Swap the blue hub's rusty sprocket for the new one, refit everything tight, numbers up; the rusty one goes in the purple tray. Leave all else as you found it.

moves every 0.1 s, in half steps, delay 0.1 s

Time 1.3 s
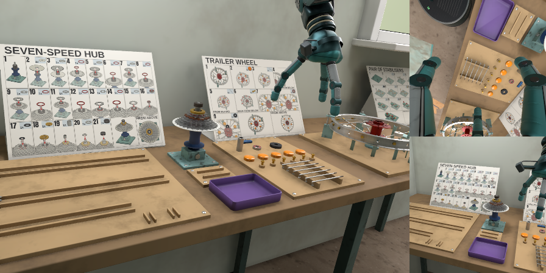C519 R569539450500600500464500593148t500416653i573542653m427542653e557460405

hold
B505500503
B517500512
B532501523
B545501532
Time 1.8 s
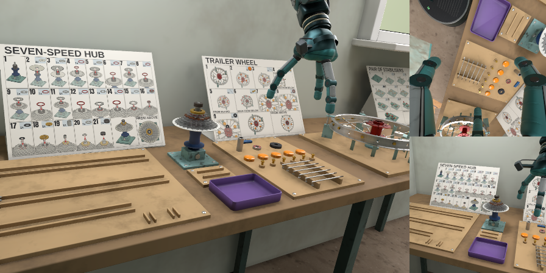C519 R565538454500600501462499592148t500416653i573542653m427542653e555460407

R489508512 B553502536
B555502537
B551502534
B542501528
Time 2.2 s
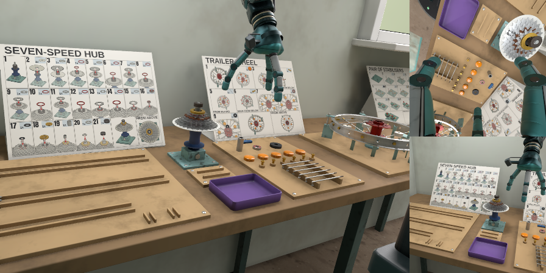C519 R540540474500600500453500588148t500416653i573542653m427542653e535461426

B528501519
R508494493 B512500508
hold
hold
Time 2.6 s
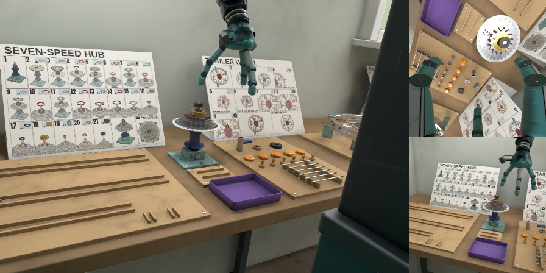C519 R525540484500600499448501585148t500416653i573542653m427542653e522461436

hold
hold
hold
hold
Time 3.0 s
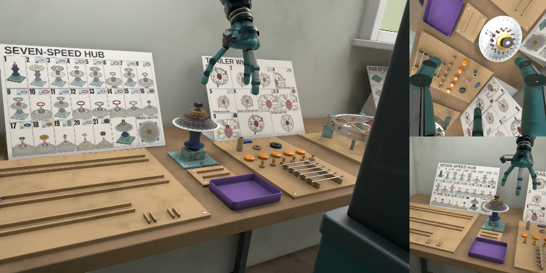C519 R526539483500600500448500585148t500416653i573542653m427542653e523461436

hold
hold
hold
hold
